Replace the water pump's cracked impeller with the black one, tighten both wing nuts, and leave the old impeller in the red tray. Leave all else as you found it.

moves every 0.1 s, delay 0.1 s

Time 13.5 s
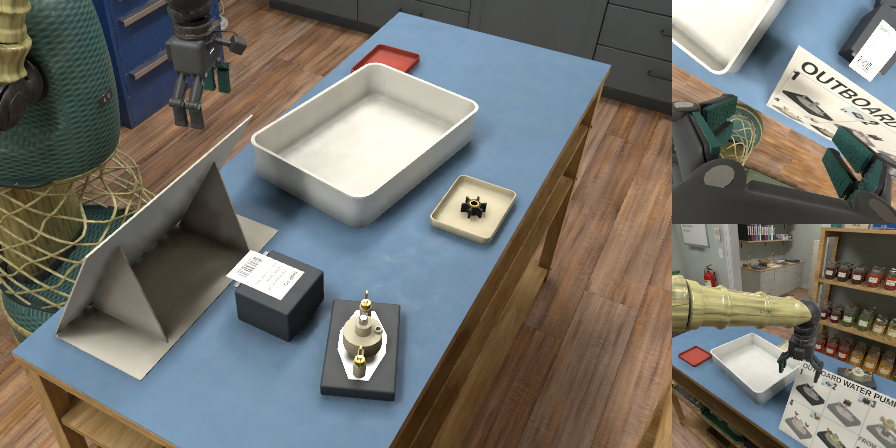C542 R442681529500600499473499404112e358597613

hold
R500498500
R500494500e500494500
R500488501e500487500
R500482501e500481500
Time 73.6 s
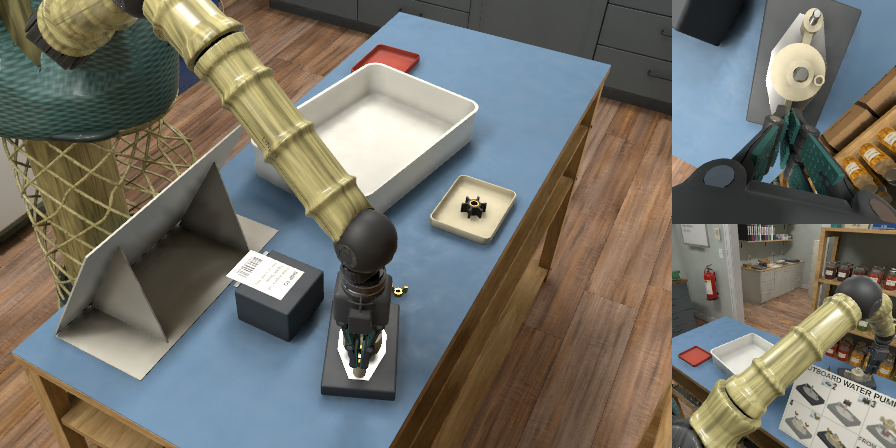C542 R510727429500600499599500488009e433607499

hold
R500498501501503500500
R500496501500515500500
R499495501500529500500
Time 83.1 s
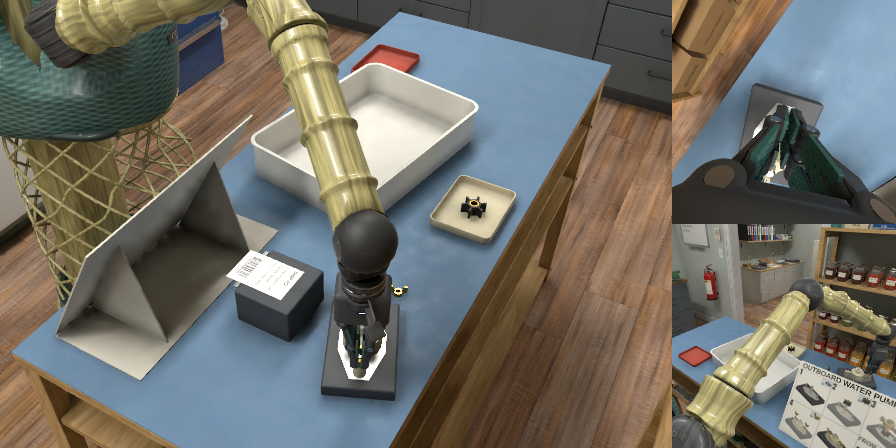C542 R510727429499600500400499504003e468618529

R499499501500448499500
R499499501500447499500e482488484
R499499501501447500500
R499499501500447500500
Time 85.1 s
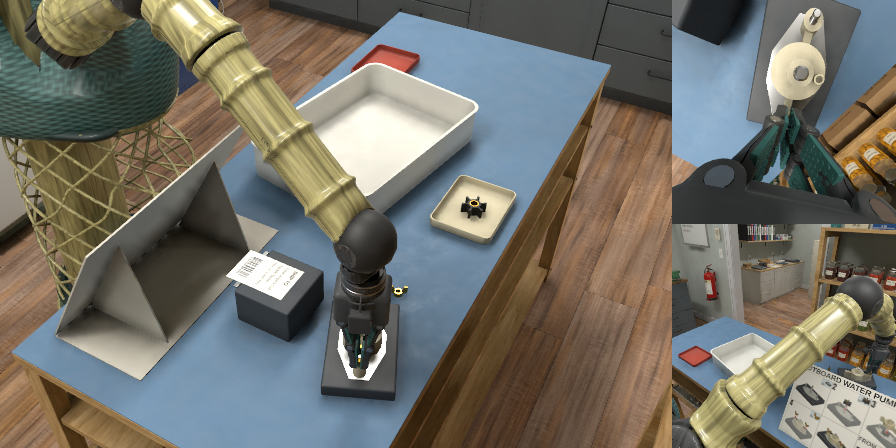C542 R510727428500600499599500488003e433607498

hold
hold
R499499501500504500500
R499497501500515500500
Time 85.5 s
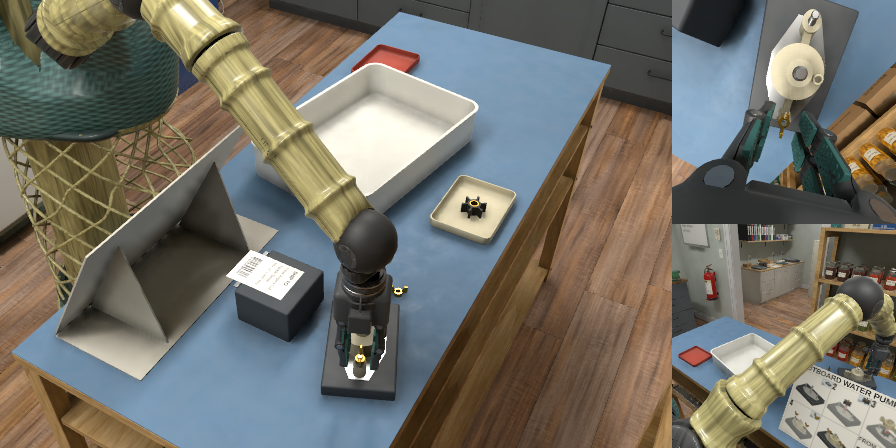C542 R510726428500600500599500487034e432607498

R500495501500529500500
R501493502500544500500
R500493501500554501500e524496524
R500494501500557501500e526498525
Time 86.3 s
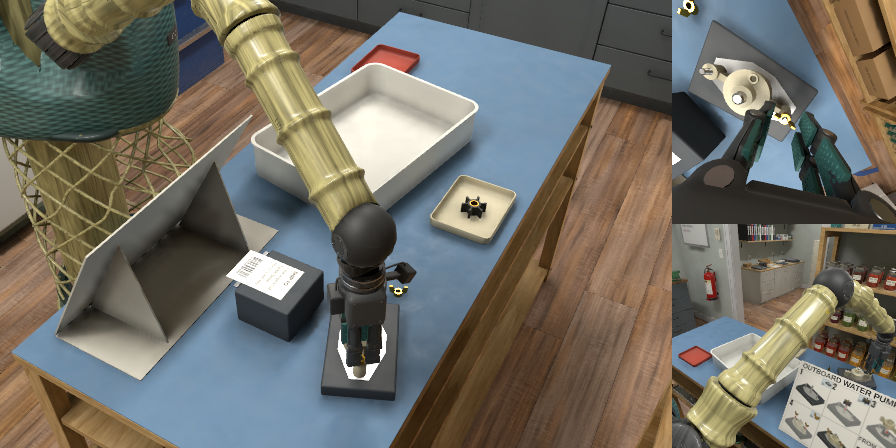C542 R510723428501600500507500400034e447605512

R500499501500558501500
R499500501500558501500
R500500501500557501500e523512520
R500501501500557501500
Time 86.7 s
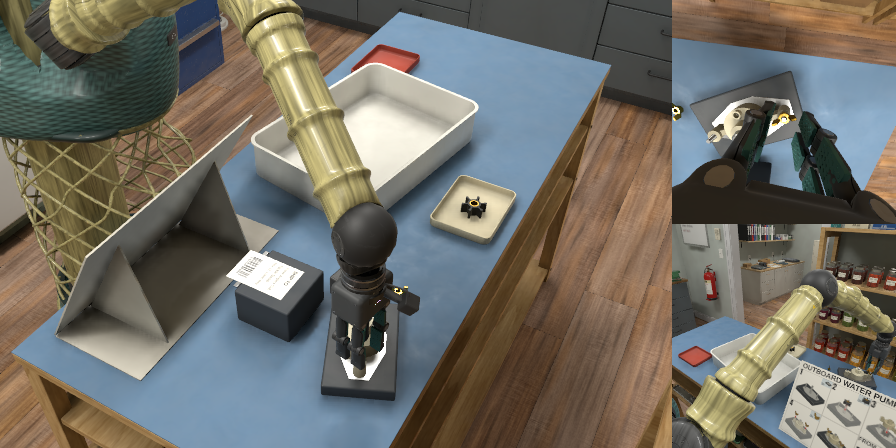C542 R510724428500600500428500430034e457609521

R500504500500556500500
R500507500500551500500e518517515
R499507500500540501500
R500504501500521501500
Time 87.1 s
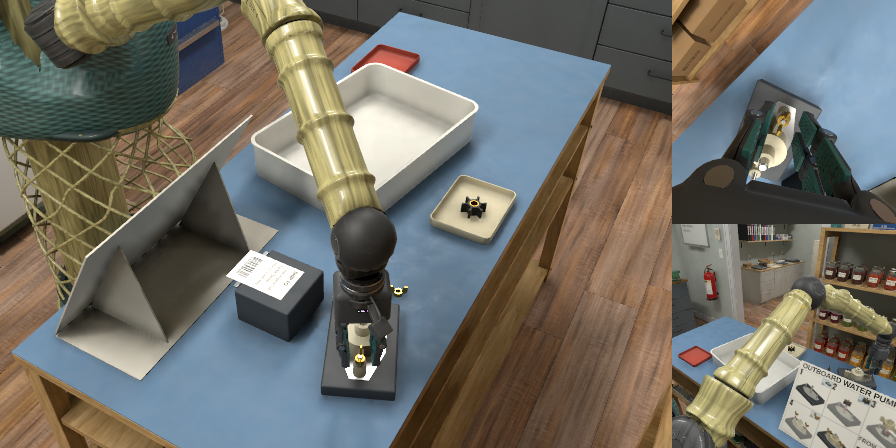C542 R510726428500600500400500501034e465616528

hold
hold
hold
R501500501500500500466
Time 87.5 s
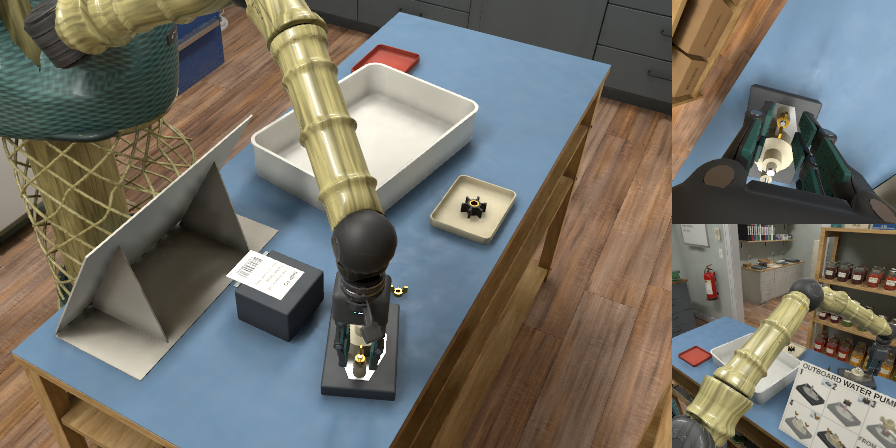C542 R510726428500600500401500513034e468618529

hold
hold
hold
hold
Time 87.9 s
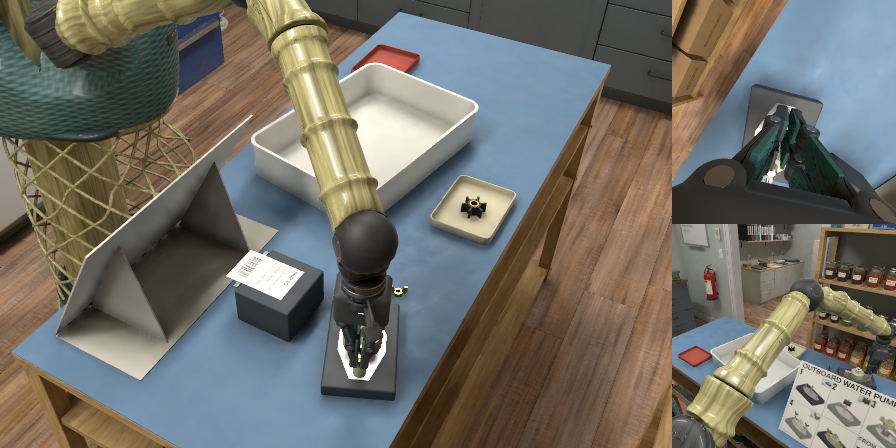C542 R510727429500600500401500513003e468618529

hold
R499499501499493500500
R499499501499474499500
R499499501500456499500
R499499500500448500500e484488486
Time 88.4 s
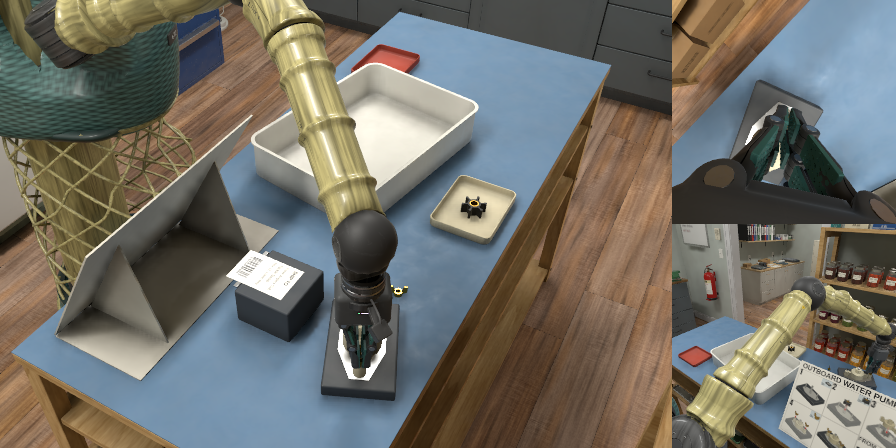C542 R510727429500600500401500487003e466616528

R499499501500447500500
R499499501500448499500
R499499501500447499500e481489483
R499499501500447499500
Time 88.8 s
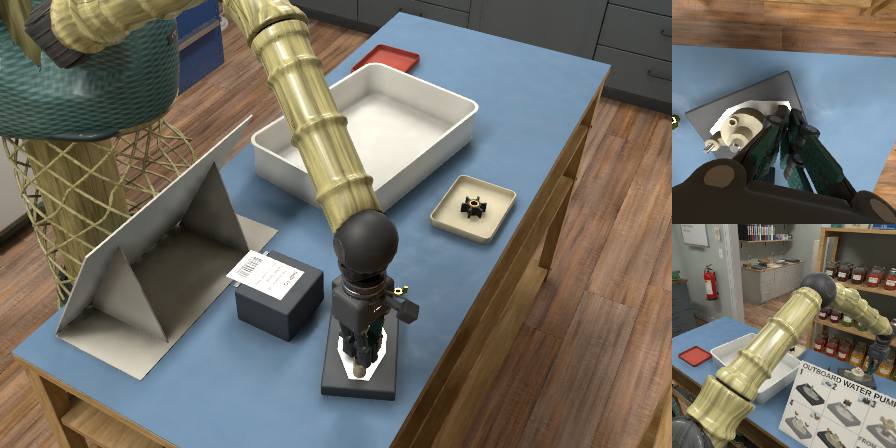C542 R510727428499600500439500421003e458611521

R500499501500447499500
R499499501501448499500
R499499501501448499500e477493480
R499499501501448499500
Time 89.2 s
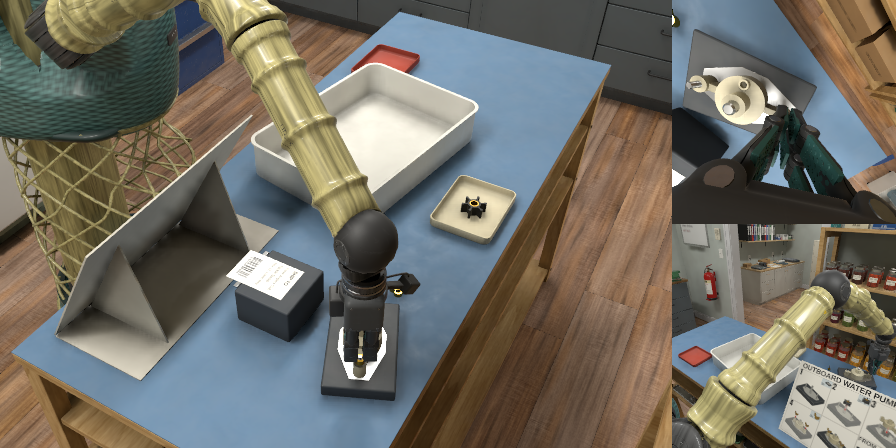C542 R510727428499600500513500401003e450608513

R500499501500447499500
R500499501501447499500
R500499501501447499500e476500479
R500499501501448499500
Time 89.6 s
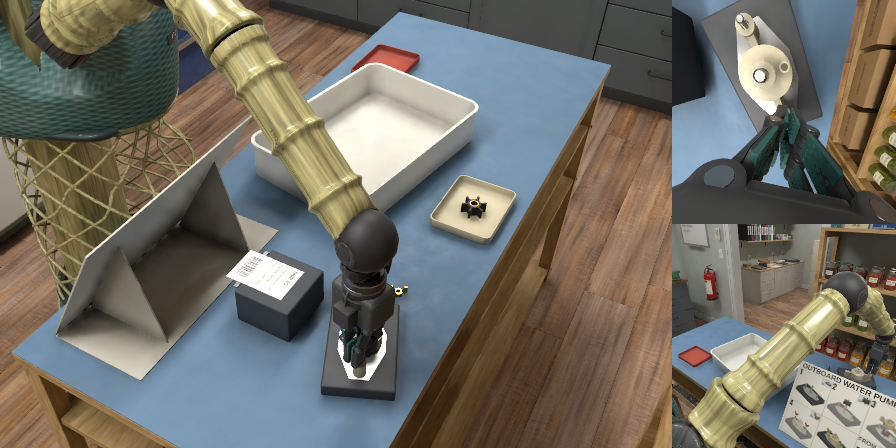C542 R510726428499600499579500439003e440606505

R500499501501454499500
R500499501501473499500
hold
hold
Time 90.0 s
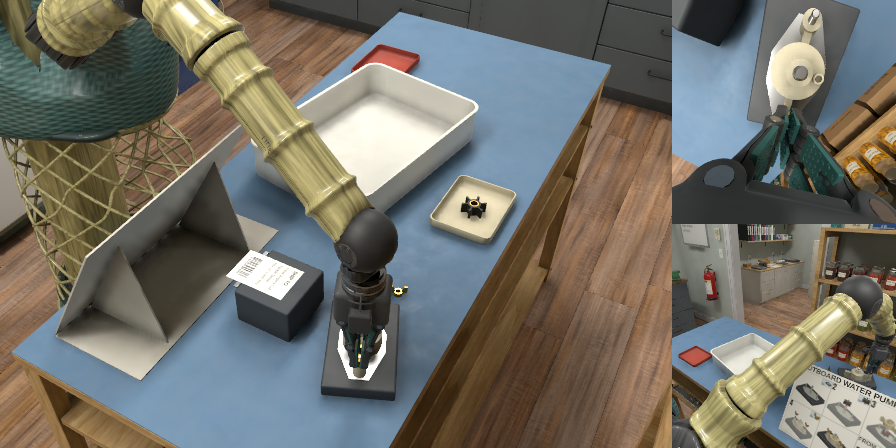C542 R510726428500600499599500487003e433607499

R500499501501500500528
hold
R500498501
hold
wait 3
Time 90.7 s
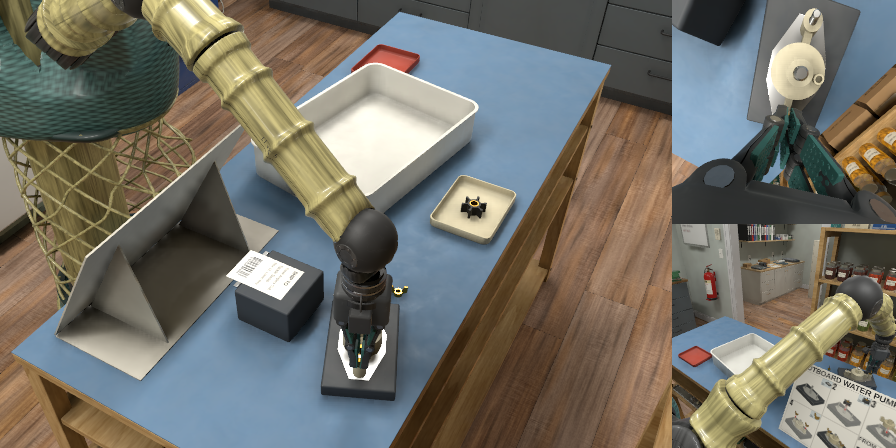C542 R510726428500600499599500487003e433607498

hold
hold
R499498501500510500500
R499496501500523500500
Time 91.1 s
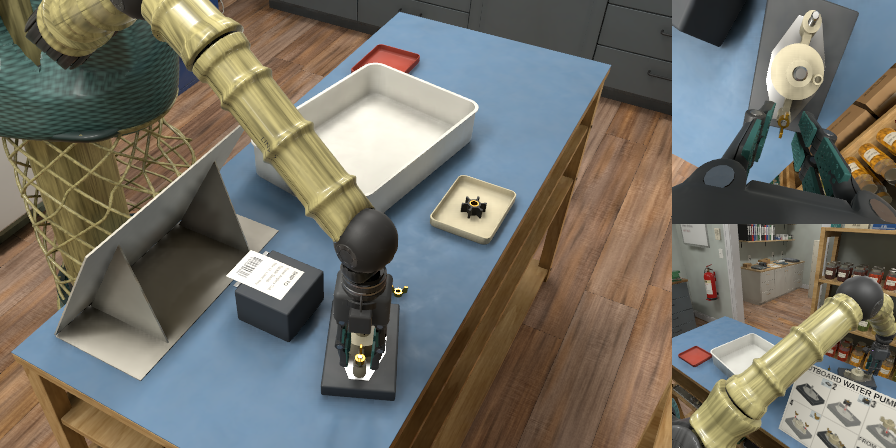C542 R510726428500600500599500487034e433607498

R500494501500537500500
R500493501500549500500e521495522
R500494501500556501500
R500495501500557501500
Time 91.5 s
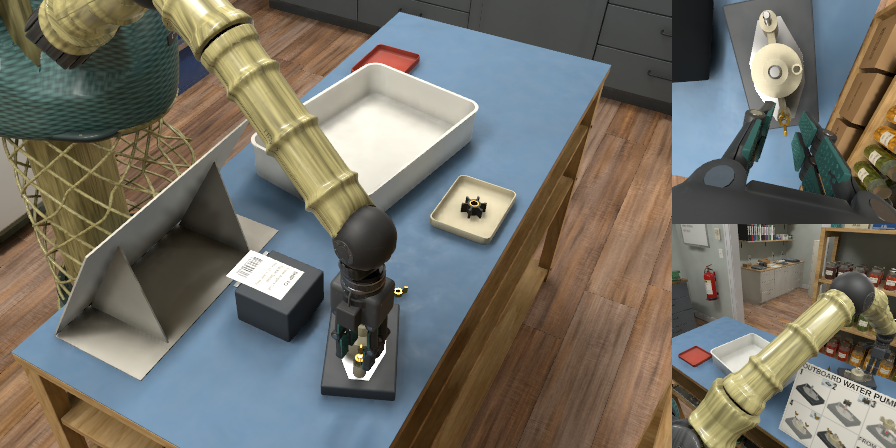C542 R510724428500600500580500440034e438605504

R500497501500558500500
R499499500500558500500
R500499500500558501500e526507523
R500499501500557501500
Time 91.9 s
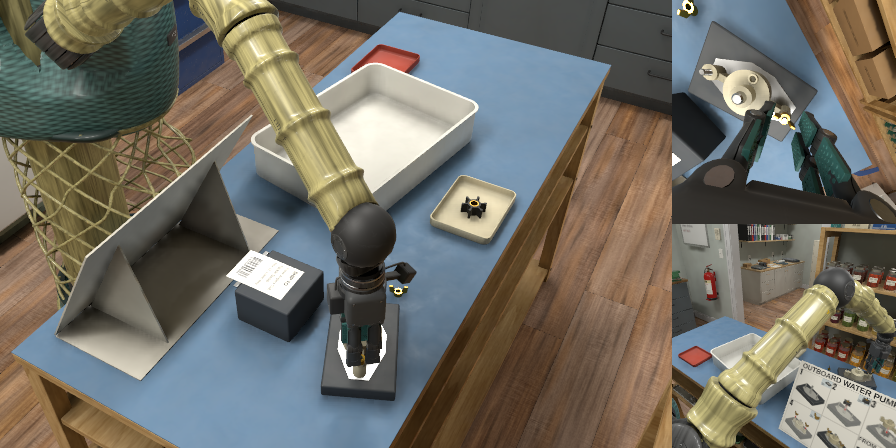C542 R510723428501600500506500400034e448605513

R501499501500557501500
R499499501500558501500
R499501500500558501500e523514520
R500502501500558501500
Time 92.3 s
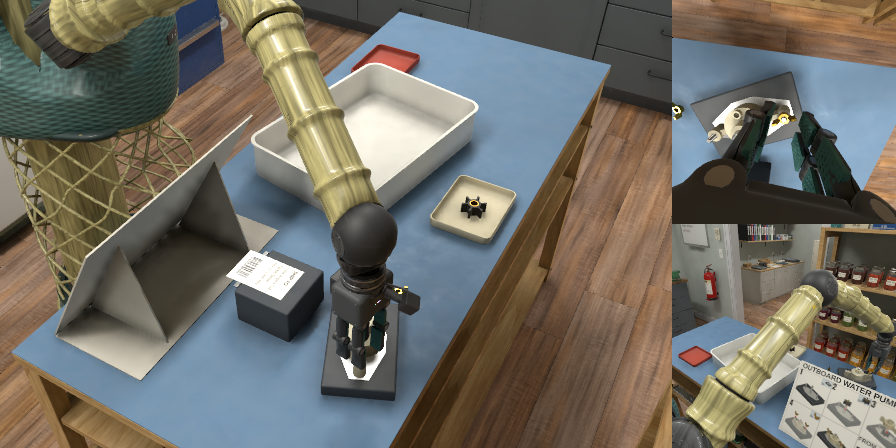C542 R510723428500600500437500423034e458610522

R501505501500553501500
R500508500500547500500e517517513
R499507500499530500500
R499503501500512500500
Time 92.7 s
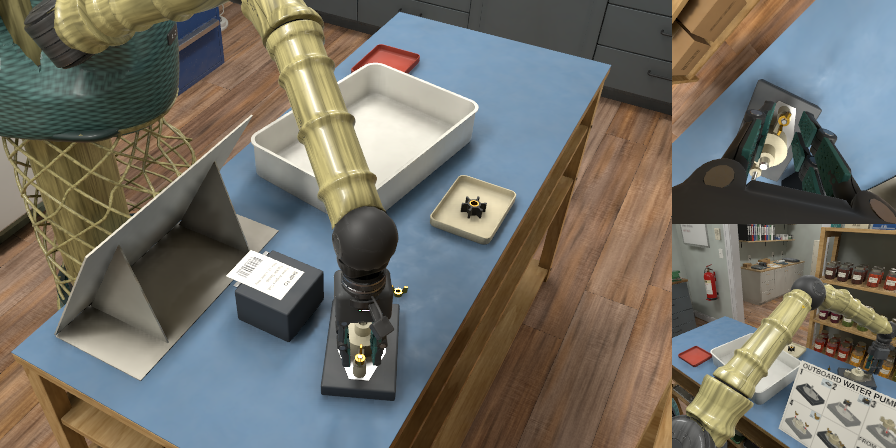C542 R510725428500600500400500502034e467617529

R500499501500503500500
hold
hold
R500500501500499500466
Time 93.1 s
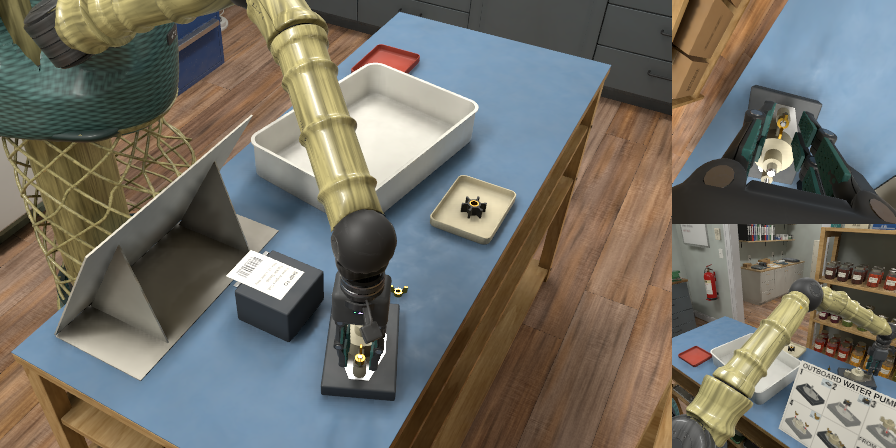C542 R510726428500600500401500514034e468618529

hold
hold
hold
hold
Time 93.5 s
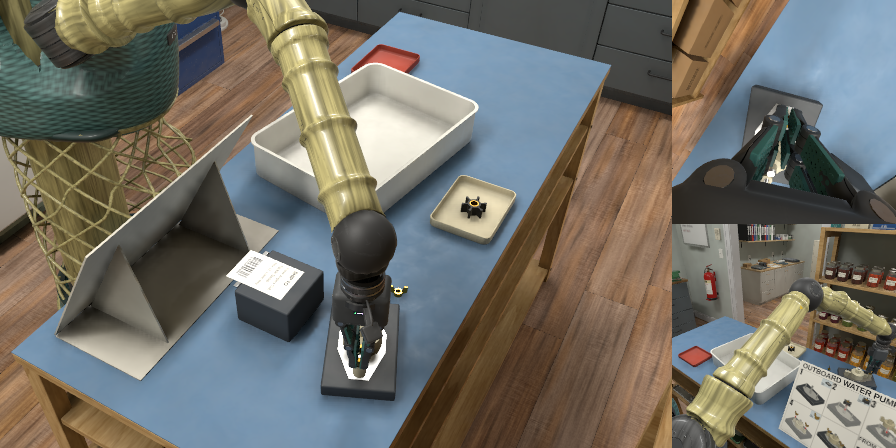C542 R510727428500600500401500513003e468618529

R500499501500485500500
R501499501500463500500
R500499501500450500500
R500499501500447499500e483487485
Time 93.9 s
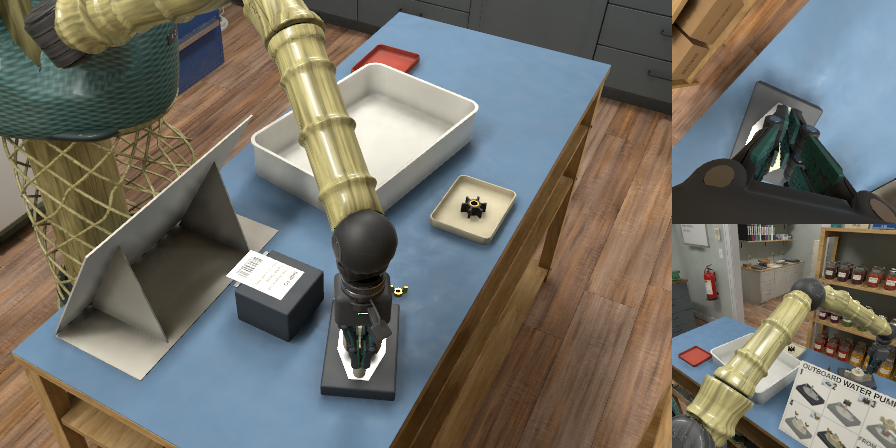C542 R510727428500600500401500488003e465616527

R500499501500447499500
R500499501500447499500
R500499501500447499500
R500499501501447499500e479491482
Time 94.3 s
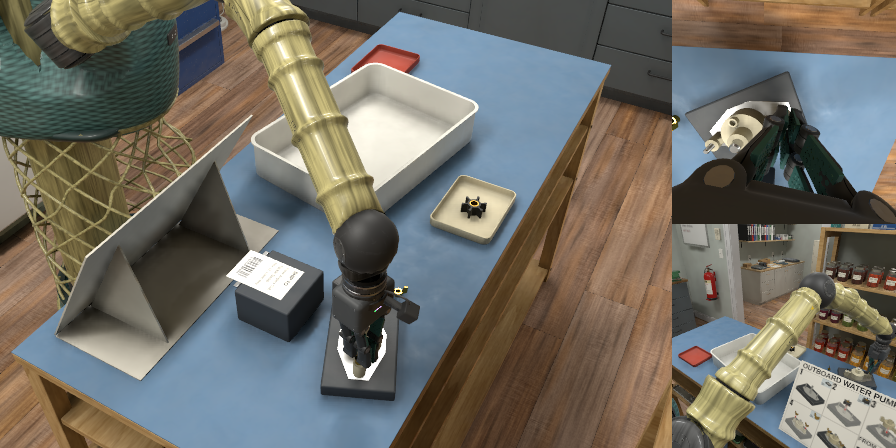C542 R510726428499600499439499421003e458611521

R500499501501447499500
R500499501500447499500
R500499501500447499500
R500499501501447499500
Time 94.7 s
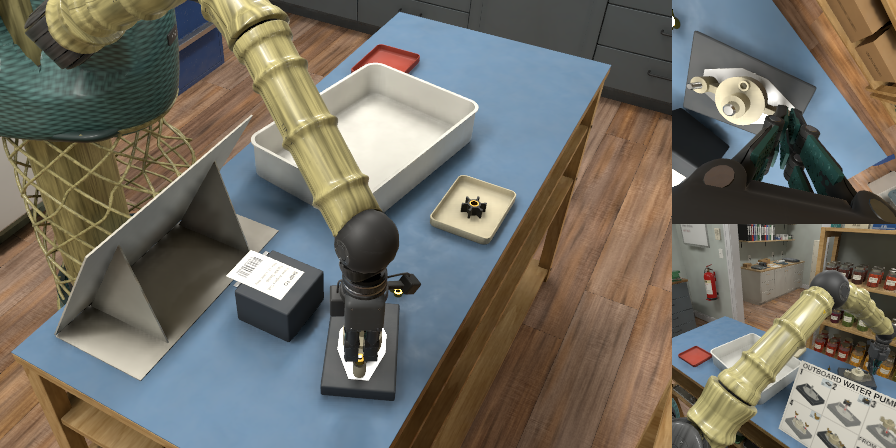C542 R510726428499600499513500401003e449607513

R500499501501448499500e478497480
R500498501501448499500
R500498501501447499500
R500498501501448498500
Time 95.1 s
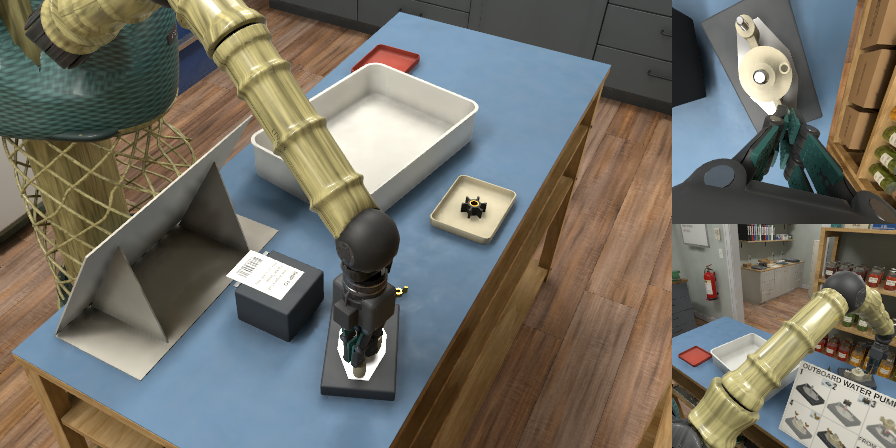C542 R510726429499600499579501439003e440606505

R500498501501463498500
R501498501501485499500
hold
hold
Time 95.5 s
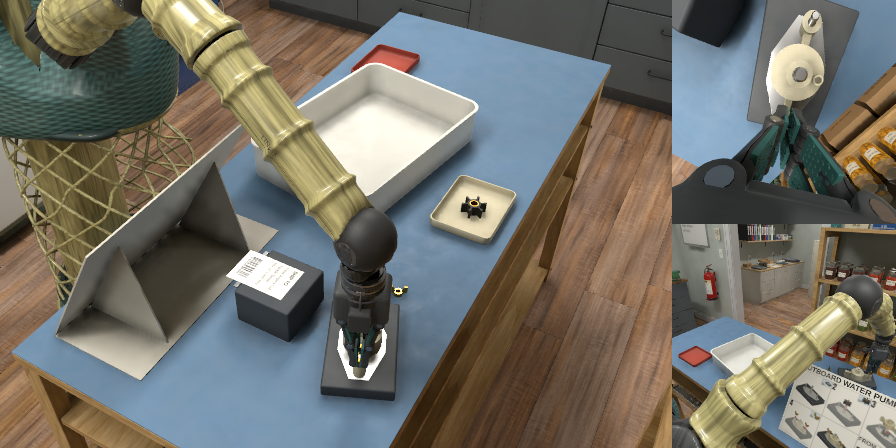C542 R510726429500600499599500487003e433606499

R500499501500500500500
hold
hold
hold
R500499501500500500528
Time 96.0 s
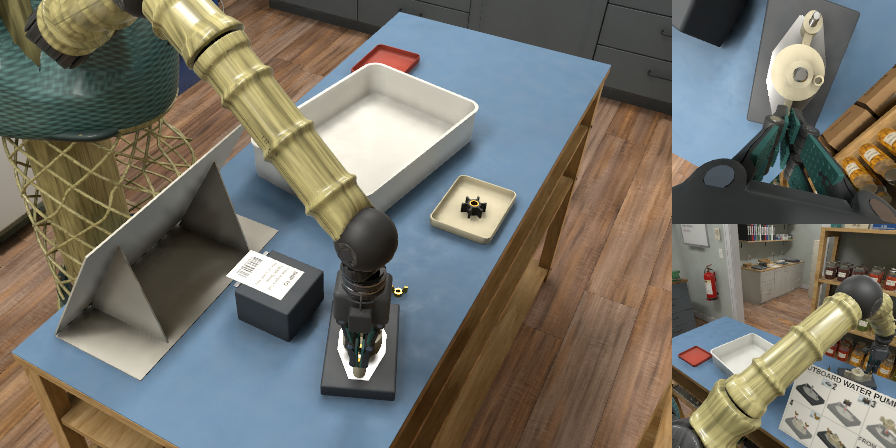C542 R510726429499600499599500488003e433606498

hold
R501498501501501499500
hold
R500498500500502500500
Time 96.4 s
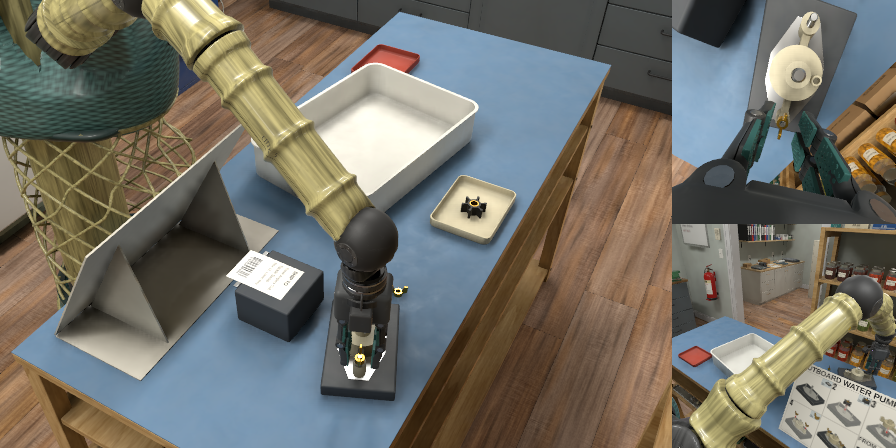C542 R510726429500600500599500487034e433607498

R500497500500513500500
R500496501500527500500
R499494501500541501500
R499493501500552501500
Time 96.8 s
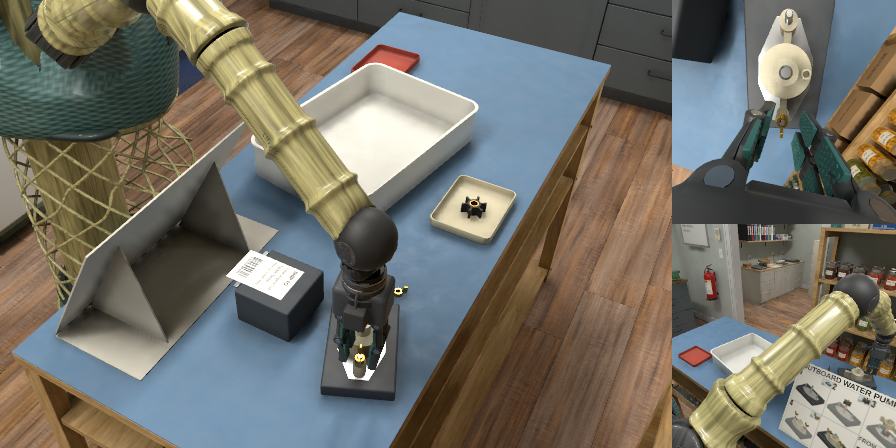C542 R510725429500600500592500461034e434606500

R500494501500557501500
R500496501500557500500e525500524
R500498500500558500500
R500498500500558501500
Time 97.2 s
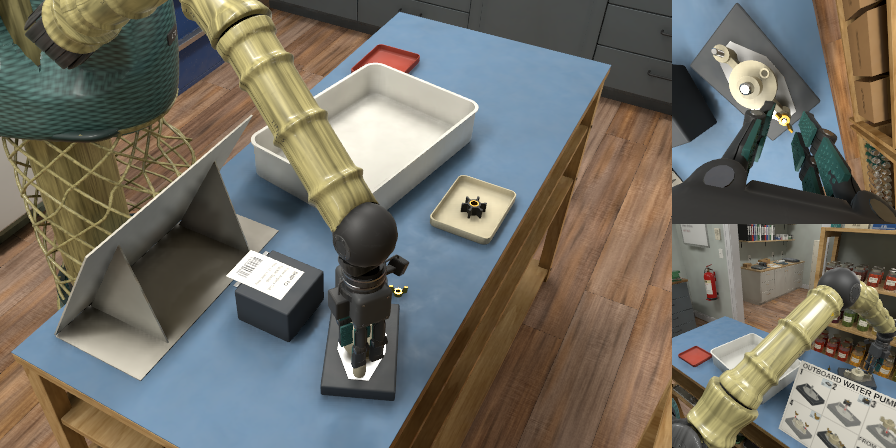C542 R510723429501600500532500405034e444605509

R500499500500557501500
R499499501500557501500
R499499501500558501500e525510522
R500499500500557501500
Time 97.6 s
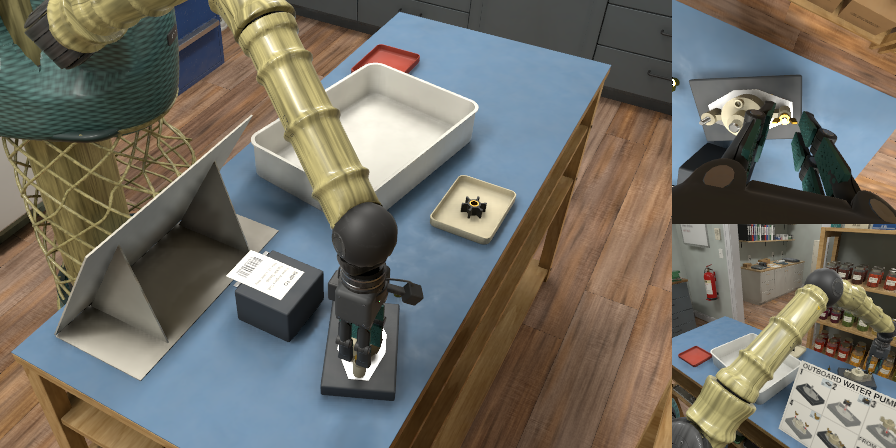C542 R510723428500600500448500414034e453607518

R500502501500557501500
R499504500500556501500
R500506500500552501500e519517517
R500508501500543500500e517517513
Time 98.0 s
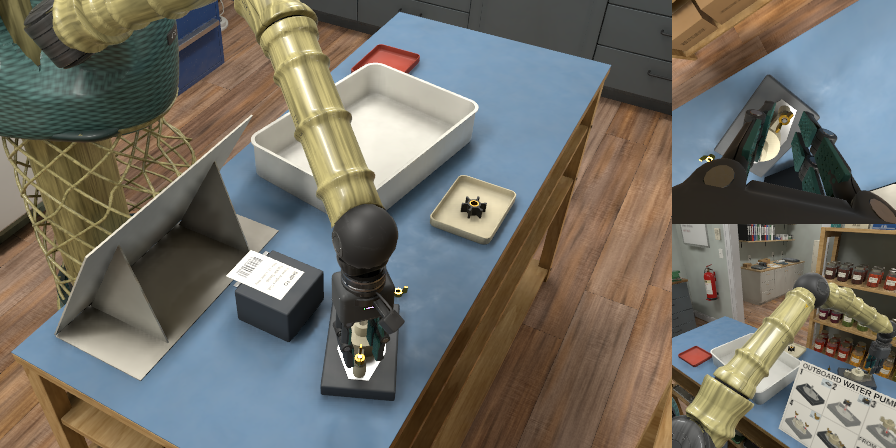C542 R510724428500600500402500482034e463613526

R500505501499525500500e510510507
R499501500
R499499501500501500500
hold
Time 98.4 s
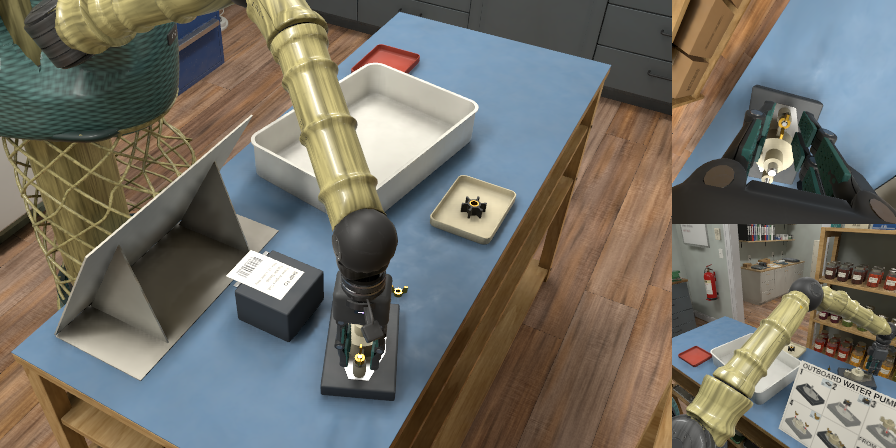C542 R510726428500600500401500513034e467617529

R500499501500500500466
R500499500
hold
hold
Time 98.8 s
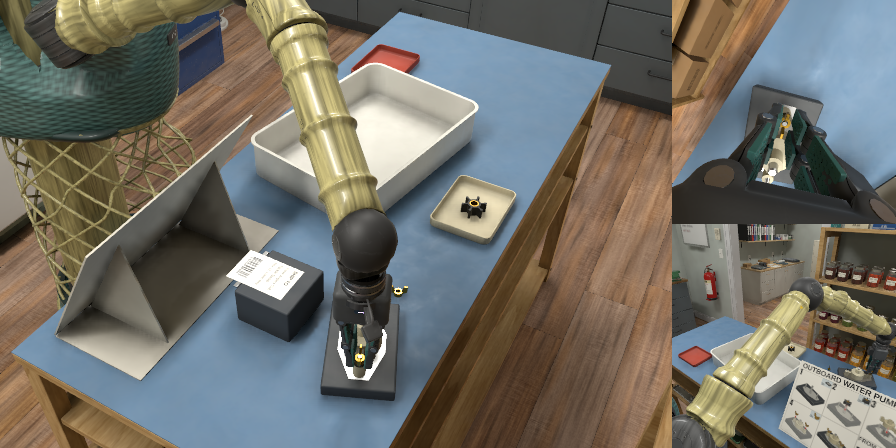C542 R510726428500600500401500513004e467617529

hold
hold
R500499501500496500500
R500499501500478500500
R499499501500459500500
